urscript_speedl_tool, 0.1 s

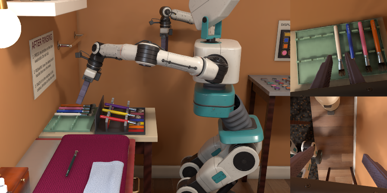R 122 366 2138, 0 100 0, 17 0 99, 128. L -299 484 1565, -40 92 0, 0 0 100, 33. Base. Camera 580, 0 28 96, 100 -1 0

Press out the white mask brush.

speedl(in_tool([0.000, 0.000, 0.000, 0.00, 0.00, 0.00]), a=5) # right
rq_move(0) # right
speedl(in_tool([0.045, 0.001, 0.066, -0.01, -0.06, 0.00]), a=5) # left
rq_move(190) # left
set_base([0.000, 0.000, 0.00])
